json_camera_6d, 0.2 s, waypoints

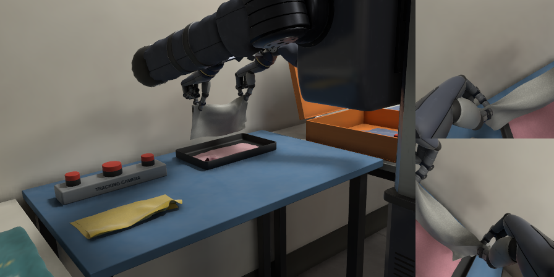R 129 -146 1465, -2 93 37, -73 -27 63, 0, tips 15 39 123, 16 54 125, 6 45 63, -10 43 56, -22 42 51. L -30 -105 1358, -2 93 37, 64 30 -71, 0, tips 16 -39 123, 16 -54 124, 7 -45 63, -10 -43 56, -22 -42 51. Base. Camera 441, -6 -96 -26
{"right": {"position": [0.129, -0.146, 1.465], "rotation": [-0.684, 0.257, -0.683, -0.729, -0.270, 0.629], "gripper": 0.000, "thumb": [0.015, 0.039, 0.123], "index": [0.016, 0.054, 0.125], "middle": [0.006, 0.045, 0.063], "ring": [-0.010, 0.043, 0.056], "little": [-0.022, 0.042, 0.051]}, "left": {"position": [-0.030, -0.105, 1.358], "rotation": [0.770, -0.220, 0.599, 0.638, 0.300, -0.710], "gripper": 0.000, "thumb": [0.016, -0.039, 0.123], "index": [0.016, -0.054, 0.124], "middle": [0.007, -0.045, 0.063], "ring": [-0.010, -0.043, 0.056], "little": [-0.022, -0.042, 0.051]}, "base": [0.000, 0.000, 0.000]}

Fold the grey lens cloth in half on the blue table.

{"right": {"position": [0.129, -0.146, 1.465], "rotation": [-0.684, 0.257, -0.683, -0.729, -0.271, 0.629], "gripper": 0.001, "thumb": [0.017, 0.054, 0.118], "index": [0.019, 0.040, 0.118], "middle": [0.006, 0.045, 0.063], "ring": [-0.010, 0.043, 0.056], "little": [-0.021, 0.041, 0.051]}, "left": {"position": [-0.030, -0.105, 1.358], "rotation": [0.770, -0.220, 0.599, 0.638, 0.300, -0.710], "gripper": 0.000, "thumb": [0.017, -0.053, 0.118], "index": [0.018, -0.041, 0.119], "middle": [0.006, -0.045, 0.064], "ring": [-0.011, -0.044, 0.055], "little": [-0.022, -0.042, 0.051]}, "base": [0.000, 0.000, 0.000]}
